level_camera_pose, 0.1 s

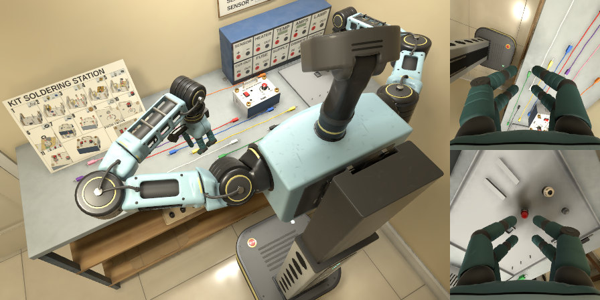R 415 908 1020, -1 100 -1, 96 0 -29, 24, tips 18 -20 131, 19 20 131, -19 20 131, -19 -20 131. L -117 742 506, 0 100 0, -72 0 70, 21, tips 18 18 131, 19 -19 131, -19 -19 131, -19 19 131. Base. Camera 963, -4 84 54, 100 5 0
R604727505499600499596500471024t500500500i500500500m500500500r500500500 L471686377500600500428500570021t500500500i500500500m500500500r500500500 B500500500

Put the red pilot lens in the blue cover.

R604731505500600500596500471024t500499500 Lm500501500
